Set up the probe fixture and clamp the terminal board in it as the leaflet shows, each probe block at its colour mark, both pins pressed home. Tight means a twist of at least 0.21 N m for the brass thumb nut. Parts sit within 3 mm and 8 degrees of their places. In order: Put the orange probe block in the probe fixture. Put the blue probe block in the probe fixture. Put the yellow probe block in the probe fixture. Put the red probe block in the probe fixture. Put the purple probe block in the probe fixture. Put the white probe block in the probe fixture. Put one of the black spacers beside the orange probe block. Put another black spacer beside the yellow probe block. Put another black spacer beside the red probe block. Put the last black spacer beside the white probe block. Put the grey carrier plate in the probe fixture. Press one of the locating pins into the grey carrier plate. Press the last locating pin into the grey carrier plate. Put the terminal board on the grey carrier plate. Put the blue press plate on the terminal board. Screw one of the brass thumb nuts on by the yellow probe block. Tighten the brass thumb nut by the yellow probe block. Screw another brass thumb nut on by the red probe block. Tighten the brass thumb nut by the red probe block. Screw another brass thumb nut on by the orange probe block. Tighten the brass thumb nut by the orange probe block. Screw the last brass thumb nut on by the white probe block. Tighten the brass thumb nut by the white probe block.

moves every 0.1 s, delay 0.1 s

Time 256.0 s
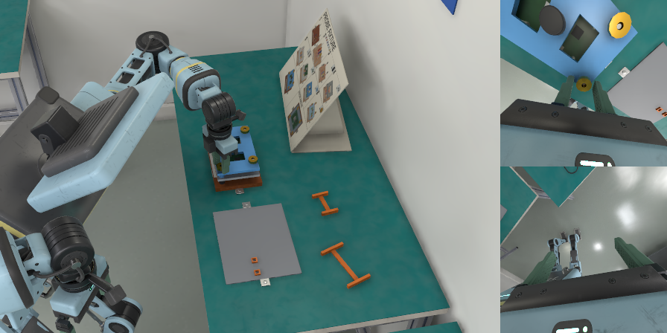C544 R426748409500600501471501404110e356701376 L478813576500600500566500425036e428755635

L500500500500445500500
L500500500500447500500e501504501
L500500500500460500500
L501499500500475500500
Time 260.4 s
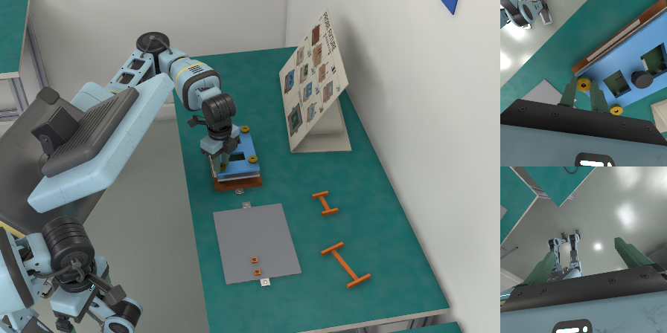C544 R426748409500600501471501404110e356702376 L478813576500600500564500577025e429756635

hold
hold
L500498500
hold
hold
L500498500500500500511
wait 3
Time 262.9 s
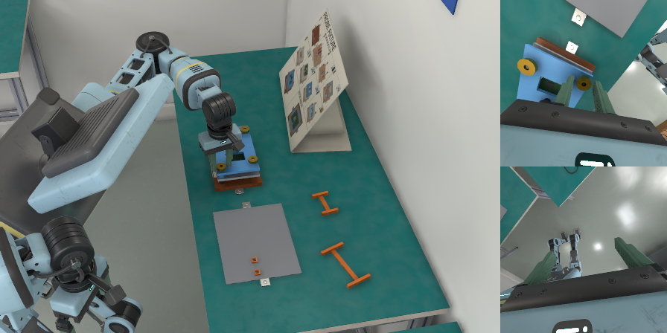C544 R426748409500600501471501404110e356702376 L478813576500600500414500448036e428755635

L500500500500445500500
L500500500500445500500
L500500500500445500500
Re500499500 L500500500500445500500e500503500
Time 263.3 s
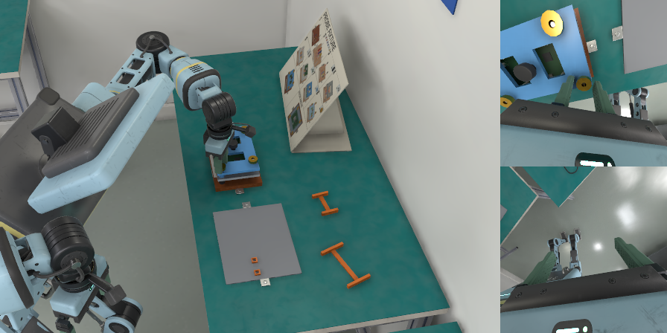C544 R426748409500600501471501404110e356702376 L478813576500600501480500402036e429755635

L500500500500445500500
L500500499500445500500
L499501500500445500500
L500500500500445500500
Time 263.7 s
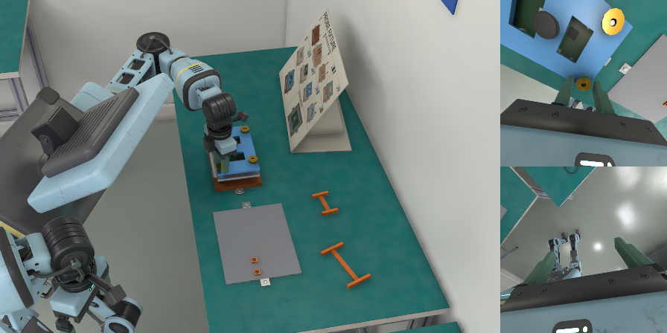C544 R426748409500600501471501404110e356702376 L478813576500600501558501419036e429756635

L500499500500445500500
L500500500500445500500
L500501500500453499500
L500501500500467499500
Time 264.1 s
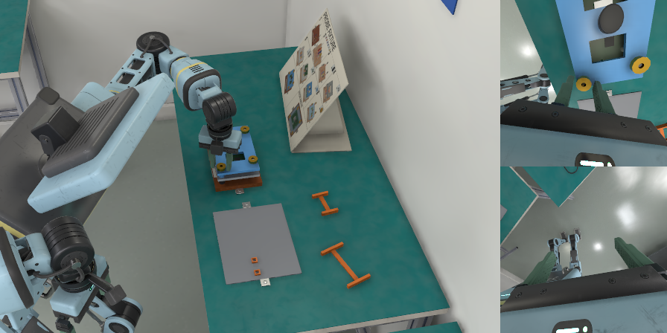C544 R426748409500600501471501404110e356702376 L478813576500600500599500486036e429755635

L500500500500482500500
L500500500500493500500
hold
hold
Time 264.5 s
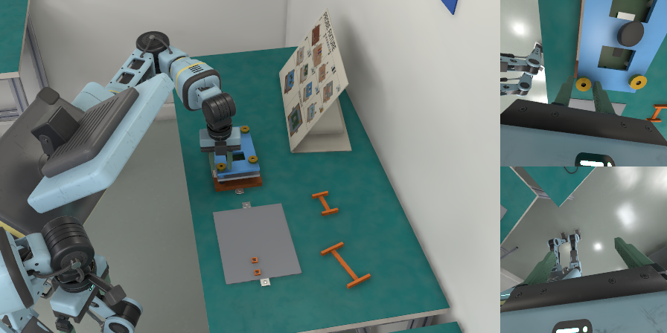C544 R426748409500600501471501404110e356702376 L478813576500600500600500510036e429755635

L500500500500500500464
hold
hold
hold
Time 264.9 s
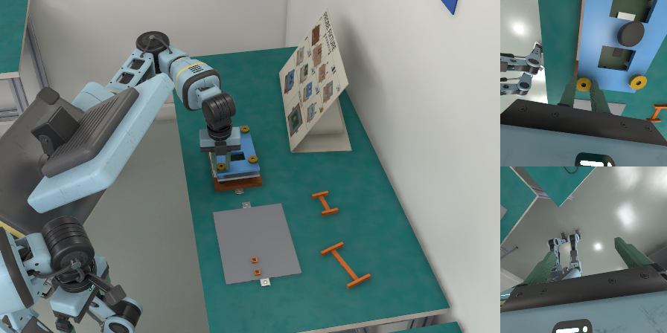C544 R426748409500600501471501404110e356702376 L478813576500600500599500510025e428755635

L500500500500512500500
L500500500500533500500
L500500500500548500500
L500500500500552500500
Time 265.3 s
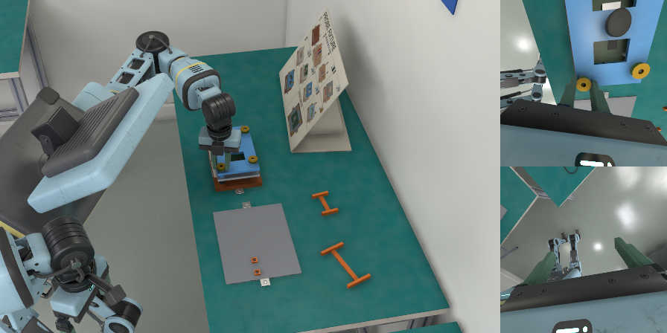C544 R426748409500600501471501404110e356702376 L478813576500600500598500478025e428755635

L500500500500552500500e501503501
L500500500500552500500
L500500500500553500500
L500500500500553500500
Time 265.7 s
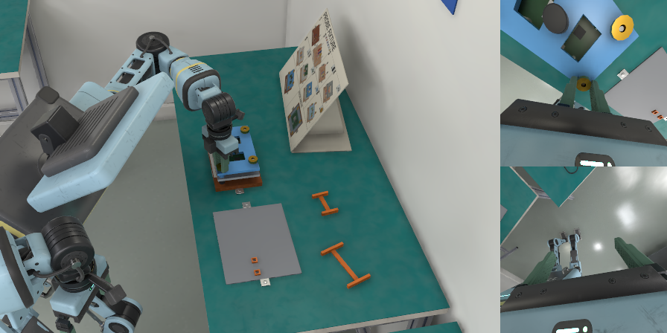C544 R426748409500600501471501404110e356701376 L478813576500600500554500416025e428756635

L500500500500553500500
L500500500500552500500
L500500500500552500500
L500500500500553500500
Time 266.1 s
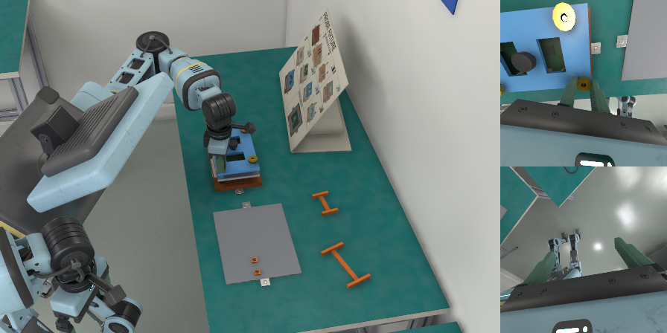C544 R426748409500600501471501404110e356701376 L478813576500600500478500402025e428755635

L500500500500553500500
L500500500500552500500
L500500500500552500500
L500499500500553500500e501503501
